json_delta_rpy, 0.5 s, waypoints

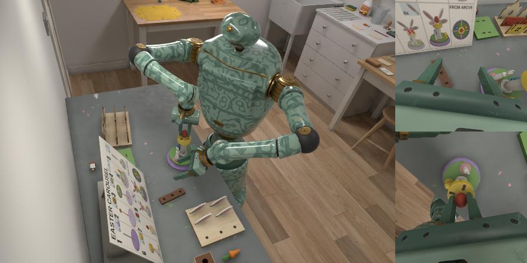R 412 -27 170, -1 1 -100, 52 -85 -1, 24. L 555 58 126, 38 -66 -65, -87 -50 0, 78. Base. Camera 1162 489 1023, -63 -38 -68, -59 80 10

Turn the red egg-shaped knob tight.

{"right": {"position": {"x": 0.5, "y": 0.3, "z": -4.6}, "rotation": {"roll": -0.2, "pitch": 0.3, "yaw": -42.5}, "grip": 0.12}, "left": {"position": {"x": 0.3, "y": -0.1, "z": -0.1}}, "base": {"forward": -0.1, "left": -0.1, "turn_left": 0.0}}
